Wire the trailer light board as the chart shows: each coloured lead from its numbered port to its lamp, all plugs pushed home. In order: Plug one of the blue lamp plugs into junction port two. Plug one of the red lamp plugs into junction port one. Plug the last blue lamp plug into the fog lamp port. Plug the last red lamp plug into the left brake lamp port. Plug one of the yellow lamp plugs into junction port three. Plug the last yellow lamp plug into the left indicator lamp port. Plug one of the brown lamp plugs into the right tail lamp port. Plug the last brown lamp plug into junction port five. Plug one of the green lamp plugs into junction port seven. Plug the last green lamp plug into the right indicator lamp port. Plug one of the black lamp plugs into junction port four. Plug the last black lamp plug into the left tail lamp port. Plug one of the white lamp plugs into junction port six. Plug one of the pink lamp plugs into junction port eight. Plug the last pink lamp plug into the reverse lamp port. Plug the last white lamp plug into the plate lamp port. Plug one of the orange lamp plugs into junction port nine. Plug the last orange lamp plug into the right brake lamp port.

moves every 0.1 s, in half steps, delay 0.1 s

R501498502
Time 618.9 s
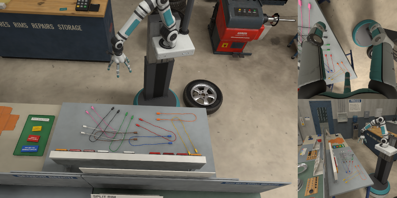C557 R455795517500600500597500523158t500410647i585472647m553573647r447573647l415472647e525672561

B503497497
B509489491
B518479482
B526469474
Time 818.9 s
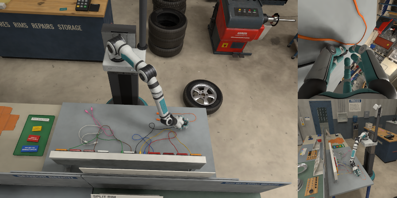C557 R594877439573564523567438460021t500478647i516495647m510514647r490514647l478495648e508754470

R497492503t500520492i482506488m487483487r512484488l525506488
R497484503t500528485i472509477m482475476r518476477l535510477
R501468502t500526482i473509476m483476475r517477476l537504473
R503454503t500524484i478510481m485479479r516478479l535498476
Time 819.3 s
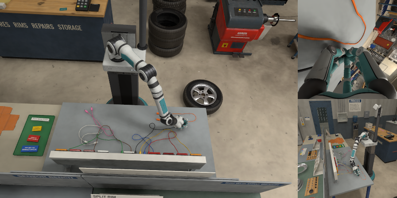C557 R594875439573564523567438459005t500485646i506495641m504505642r495508643l484503645e508751470

R504450505t500523484i480510482m486482481r514479480l532496478
R504458505t500518489i486509489m489487488r511484487l525493486
R503474503t500516491i489508492m491490491r508487490l522492489
Rt500515491l522491489
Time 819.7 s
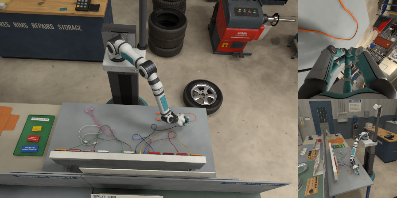C557 R595866439573564523567438460004t500485646i506494641m505504642r495508643l485503645e508743471

Ri490507492m492490491r508488490
Rt500515491m492491492r508489491l522491489
R496496501500502500500t500518489i488508490m490489489r509487489l525491486
R493488498500508500500t500520487i486509488m489487487r511485486l527491484
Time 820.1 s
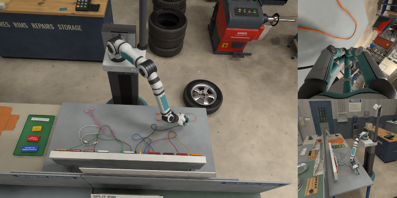C557 R595866439573564523567438459005t500484646i506494642m505504642r495508643l484502645e508743471

R492480494500516497500t500521487i484509487m488486486r512484486l529491483
R483476486500524497500t500522486i484509486m488485486r512483485l529491482
R476474478500528500500t500522485m488485485l530491482
R472472471500532500500
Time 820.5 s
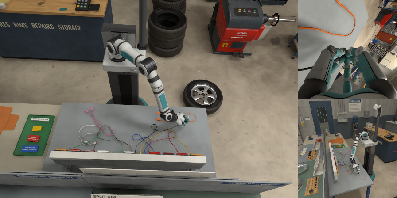C557 R593862436576563513560438450004t500484646i506494642m505504641r495507642l485502645e507736471

R470474468500536497500t500523485l530490482
R468476466500536497500
R467478465499536498500t500522486
R466478463499536498500
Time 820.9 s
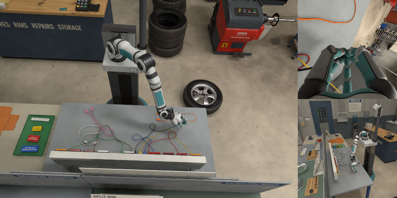C557 R586857428578562492544437436004t500484646i506494641m505504641r495507642l485502645e504728472

R466480463499536498500
R467480462499536498500t500523485i482510485m487484484r513482483l531489480
R469482464499536498500t500525482i479511482m485482481r515479480l534490477
R467480462497538497500t500526481i478512480m484481479r516478478l536490475
